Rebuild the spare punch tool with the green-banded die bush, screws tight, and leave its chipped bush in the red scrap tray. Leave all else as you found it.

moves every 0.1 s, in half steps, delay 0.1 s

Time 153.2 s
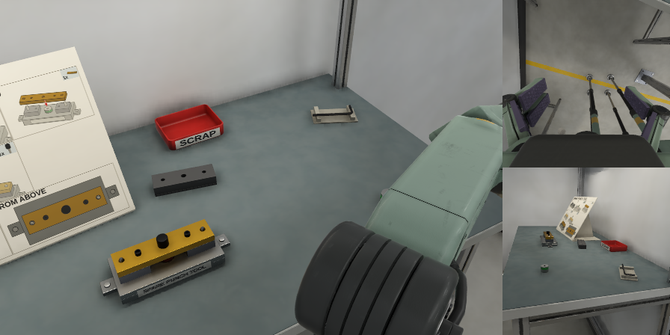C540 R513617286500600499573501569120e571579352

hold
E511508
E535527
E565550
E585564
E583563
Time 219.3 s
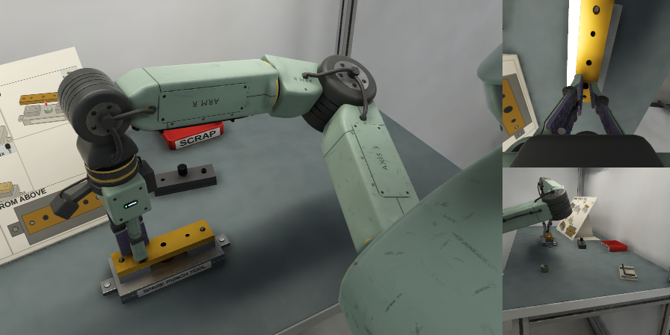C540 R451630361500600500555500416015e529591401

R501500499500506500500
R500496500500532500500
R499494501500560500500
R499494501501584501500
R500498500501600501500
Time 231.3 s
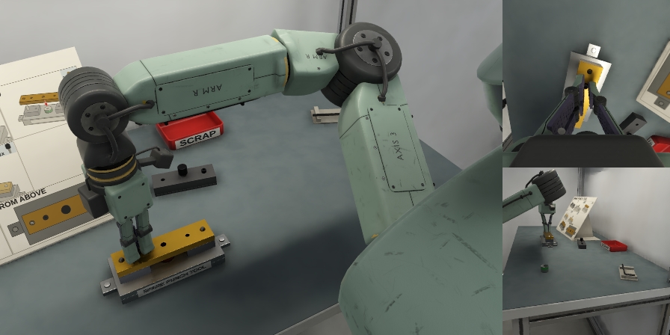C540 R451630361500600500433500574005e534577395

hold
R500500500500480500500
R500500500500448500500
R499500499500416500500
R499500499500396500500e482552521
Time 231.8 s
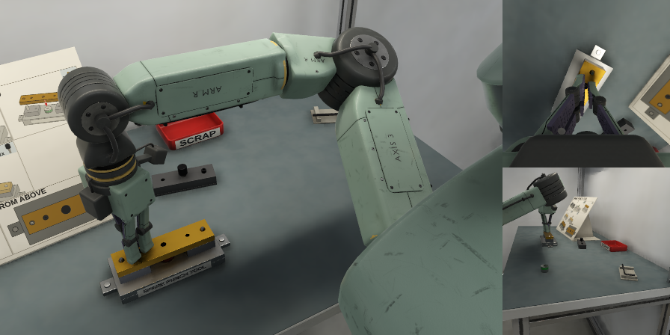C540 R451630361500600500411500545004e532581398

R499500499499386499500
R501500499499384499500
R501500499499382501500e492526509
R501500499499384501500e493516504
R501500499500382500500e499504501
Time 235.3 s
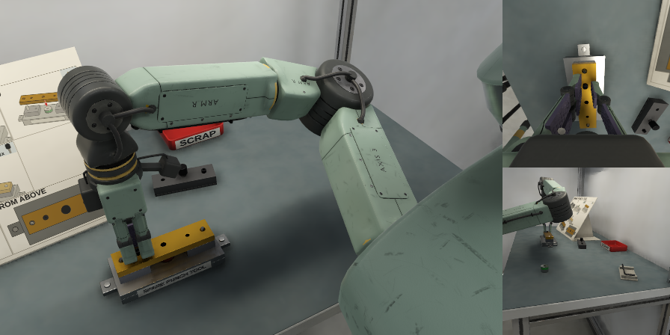C540 R451630361500600500464500593016e528593402

R501498499500594500500
R500500500500612500500e521450484
R500500500500616500500
R500498500501620501500e511474491
R500498500501616501500e500506503
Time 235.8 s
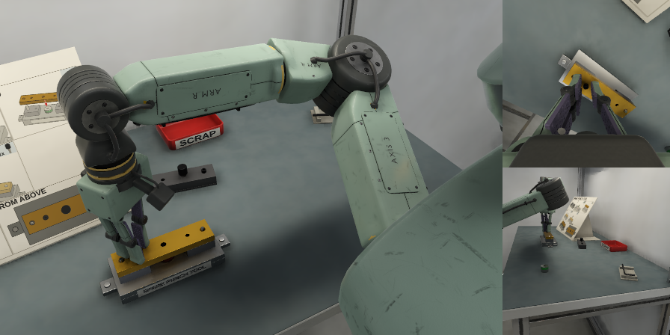C540 R451629361500600500555500583016e532582398

R500500500499618501500e503500500
R500500500499616501500e503498500
R503500500500618500500e499504501
R501502499500618500500e500500500
R500500500501616501500e500500500
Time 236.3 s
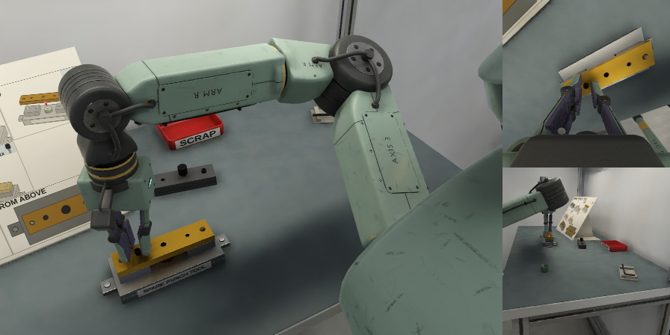C540 R451629361500600500599500487016e532582398

R500498500501620501500e499504501
R500500500500618500500e499500499
R499500499500618500500e499498499
R499500499500620500500e500500500
R500500500500616500500e499502501
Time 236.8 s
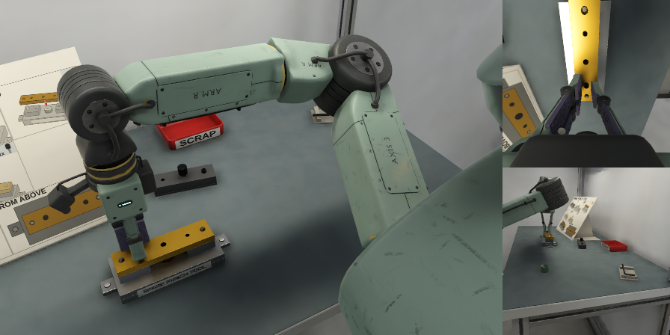C540 R451629361500600500532500405016e532582398

R500500500501616501500e501502501
R500500500501618501500e501498499
R500500500500618500500e500500500
R500500500500616500500e496508504
R499500499500618500500e500498500
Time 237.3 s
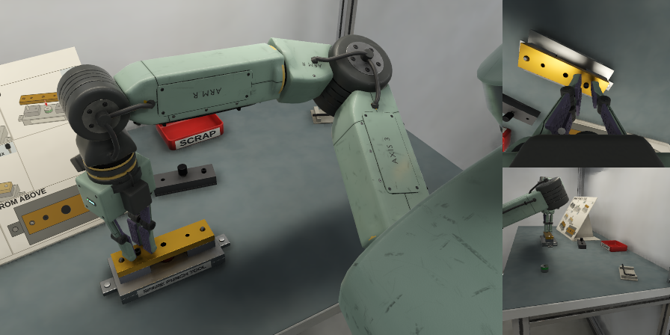C540 R451629361500600500422500437016e532583398

R499500501501618501500e501498499
R499500501501620501500e503494497
R500500500500620500500e501496499
R500500500500616500500
R500502500500600500500e504490496
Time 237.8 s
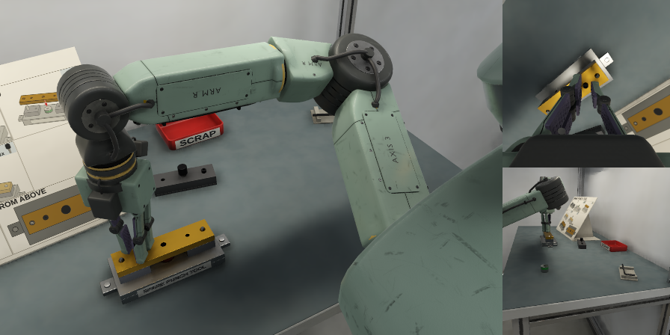C540 R451629361500600500409500542016e533580397

R500504500500584500500e501502501
R500504500500550500500
R500500500500518500500
R500498500
R500500500500500500484
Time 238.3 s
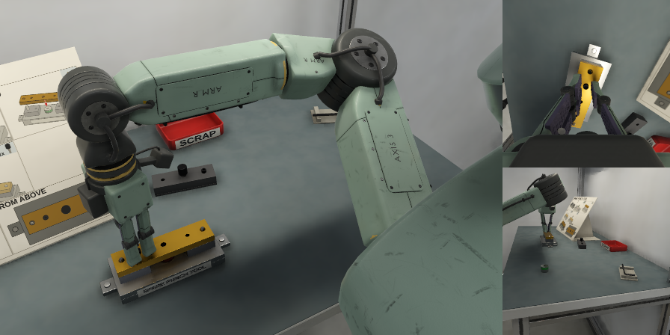C540 R451630361500600500433500574016e533579397

hold
R500500500
hold
hold
hold
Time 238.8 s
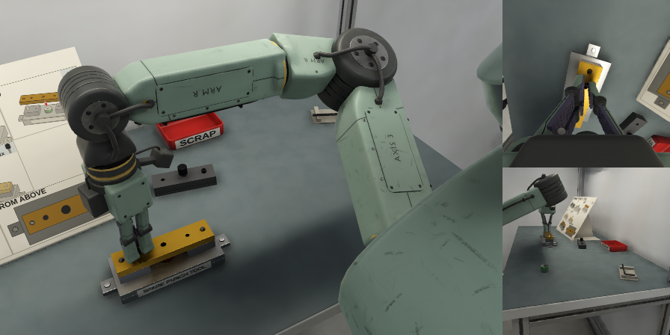C540 R451630361500600500433500574005e533579397

hold
hold
R499500499500464500500
R499500499500428500500e486538517
R499500499500404500500
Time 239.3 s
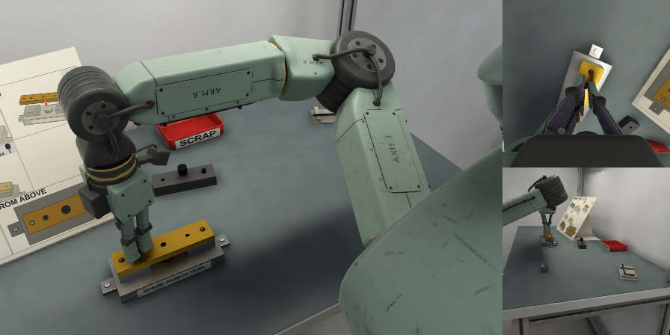C540 R451630361500600500416500555004e532583398

R499500499500388500500
R499500499499380499500
R501500499499382499500e490526507
R501500499497382500500e501506501
R501500499500384500500e503500500
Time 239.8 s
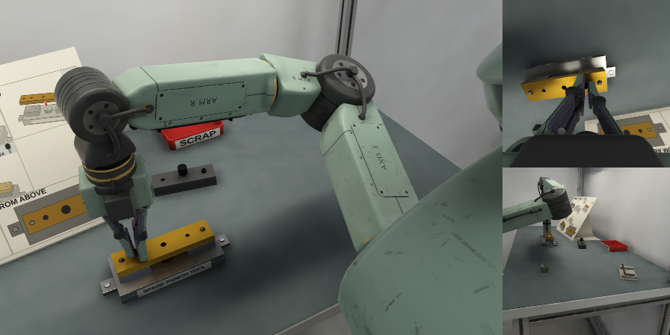C540 R451630361500600500408500461004e528591401

R501500499500382500500e503496500
R500500500500380500500e499504501
R501500501499384499500e503498500
R501500501499384499500e501498499
R501500501500380500500e503500500
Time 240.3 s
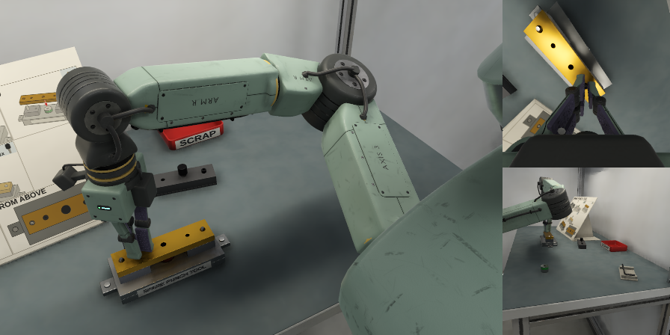C540 R451630361500600500505500400004e529591401

R501500501500382500500e503498500
R500500503500384500500e499504501
R500500503500382500500e503498500
R500500503500380500500e500502500
R500500503500382500500e499498499
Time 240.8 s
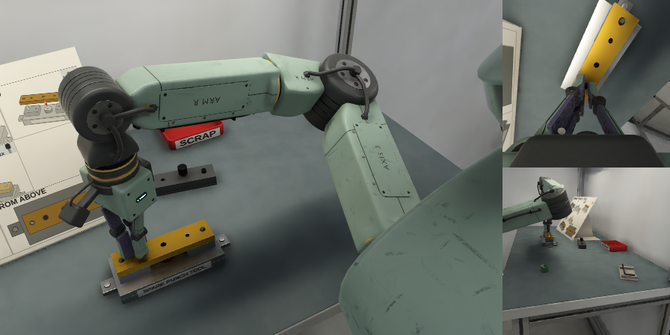C540 R452630361500600500592500461004e529591401

R499500501500384500500e501496499
R499500501500384500500e500500500
R497500503500384500500e499498499
R497500503500382500500e497502500
R497500503500380500500e499496499
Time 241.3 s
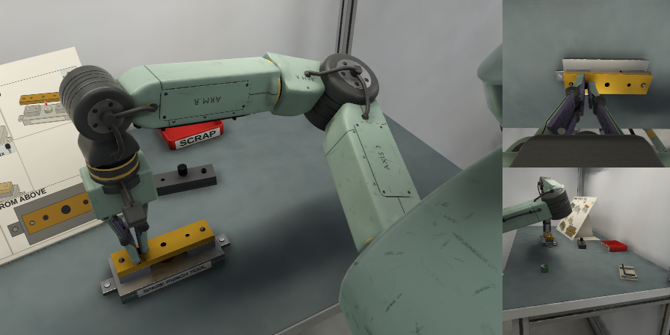C540 R452629361500600500584500555004e529591401

R497500500500382500500e497500500
R497500500500382500500e496500499
R497500500500384500500
R497500500500396500500e483530506
R497500500500416500500
